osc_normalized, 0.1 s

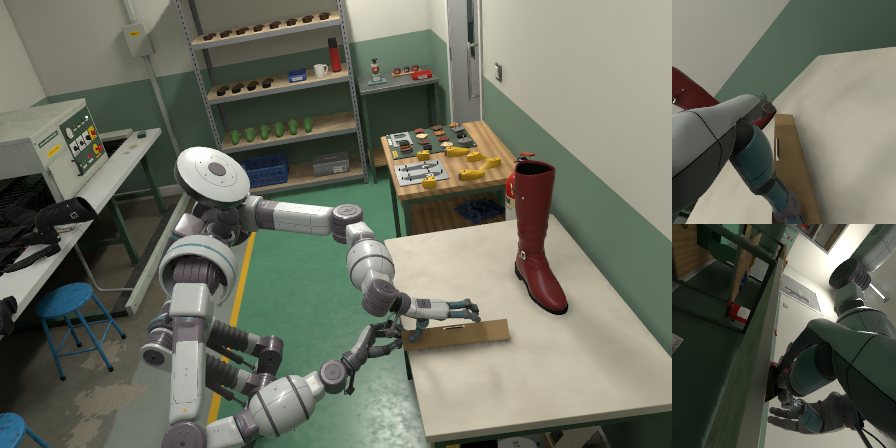R 708 -286 829, 100 5 -1, -5 96 26, 0, tips 22 50 153, 31 66 155, 6 64 154. L 840 -310 858, 31 21 -93, -95 0 -32, 119, tips 20 45 130, 30 -160 131, 6 -160 131. Base. Camera 729 -1507 1954, -11 86 -49, 99 4 -16

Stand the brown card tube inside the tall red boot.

[0.000, 0.000, 0.000, 0.000, 0.000, 0.000, 1.00, 0.000, 0.000, 0.000, 0.000, 0.000, 0.000, 0.000, 0.000, 0.000, 0.000, -0.017, 0.019, 0.000, 0.000, 0.000, -1.00, 0.010, -0.001, 0.004, 0.000, 0.000, 0.000, 0.000, 0.000, 0.000, 0.000, 0.000, 0.000]
